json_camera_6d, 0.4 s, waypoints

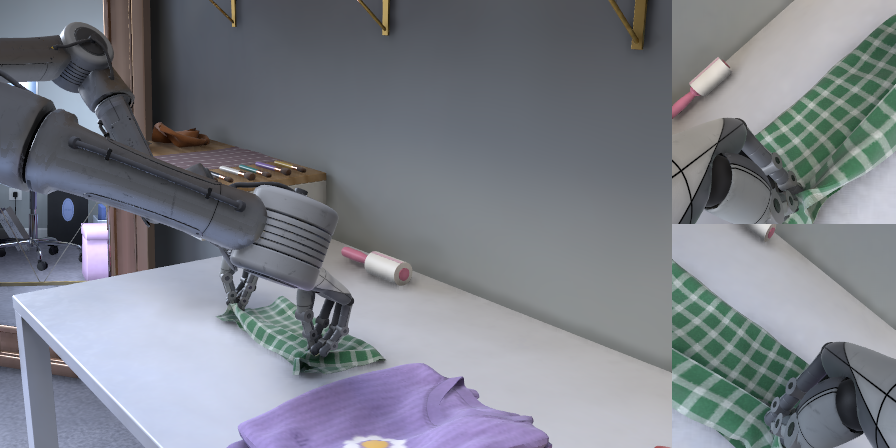R -36 199 1406, -17 98 14, 79 5 61, 0, tips 19 51 132, 27 55 136, 5 46 133, -11 51 132. L -190 148 1599, -18 97 16, -87 -8 -50, 0, tips 18 -49 133, 28 -59 137, 6 -45 131, -11 -51 131. Base. Camera 588, 0 -97 -26
{"right": {"position": [-0.036, 0.199, 1.406], "rotation": [-0.586, -0.212, 0.782, 0.793, 0.049, 0.607], "gripper": 0.000, "thumb": [0.019, 0.051, 0.132], "index": [0.027, 0.055, 0.136], "middle": [0.005, 0.046, 0.133], "ring": [-0.011, 0.051, 0.132]}, "left": {"position": [-0.190, 0.148, 1.599], "rotation": [0.468, 0.229, -0.854, -0.865, -0.079, -0.496], "gripper": 0.000, "thumb": [0.018, -0.049, 0.133], "index": [0.028, -0.059, 0.137], "middle": [0.006, -0.045, 0.131], "ring": [-0.011, -0.051, 0.131]}, "base": [0.000, 0.000, 0.000]}

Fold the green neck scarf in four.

{"right": {"position": [-0.026, 0.208, 1.413], "rotation": [-0.566, -0.210, 0.797, 0.816, -0.005, 0.578], "gripper": 0.000, "thumb": [0.023, 0.083, 0.112], "index": [0.018, 0.030, 0.123], "middle": [0.006, 0.039, 0.128], "ring": [-0.011, 0.052, 0.131]}, "left": {"position": [-0.181, 0.156, 1.606], "rotation": [0.468, 0.226, -0.855, -0.875, -0.020, -0.484], "gripper": 0.000, "thumb": [0.023, -0.084, 0.112], "index": [0.019, -0.029, 0.123], "middle": [0.005, -0.041, 0.129], "ring": [-0.011, -0.052, 0.131]}, "base": [0.000, 0.000, 0.000]}
